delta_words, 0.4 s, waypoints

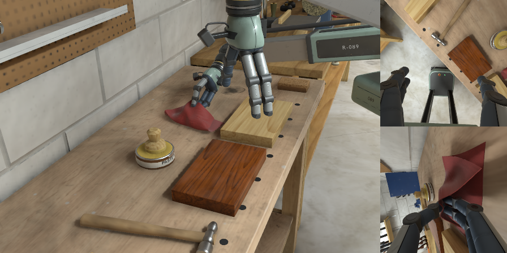R -12 561 1207, -53 46 -71, 27 89 37, 0, tips 0 -6 146, 12 6 147, -12 6 147. L 82 301 687, 0 100 0, -34 0 94, 126, tips 0 75 145, 12 -74 147, -12 -74 147. Camera 615, -2 47 88, 100 5 0

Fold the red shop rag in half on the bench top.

R right 5 down 6 away 7 tipaway 0 open 1t500515493i500489495m500488494 L right 0
